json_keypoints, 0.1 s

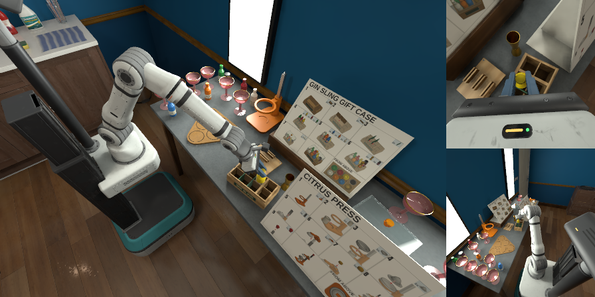R 426 -553 120, 38 -46 -81, -77 -64 0, 20. Base. Camera 9 -796 857, 40 47 -79, 77 -64 0
{"arm": {"points": [381.1, -498.3, 216.8, 441.9, -540.1, 120.1, 410.9, -565.7, 120.0]}, "base": [0.0, 0.0, 0.000]}

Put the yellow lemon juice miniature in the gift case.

{"arm": {"points": [381.2, -498.3, 211.6, 434.2, -546.5, 114.8, 418.8, -559.3, 114.8]}, "base": [0.0, 0.0, 0.001]}
